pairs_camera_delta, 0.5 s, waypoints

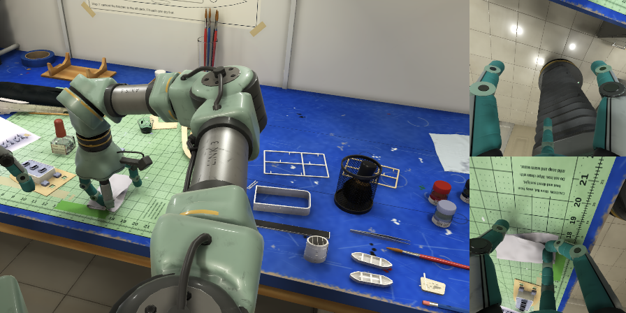R -258 90 880, -3 77 64, -63 48 -61, 44, tips 0 -75 147, 4 2 144, -9 5 147. L -366 59 575, -4 84 54, 87 -25 43, 142, tips 0 82 147, 71 -41 147, -71 -41 147. Camera 584, 4 -84 -55

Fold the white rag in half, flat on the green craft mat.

R: position x=+0 y=-12 z=-9 grip=-1 index index_x=-1 index_y=+0 index_z=-1 middle middle_x=+1 middle_y=+0 middle_z=+0 | L: rotation rx=+0.1 ry=+0.0 rz=+0.0
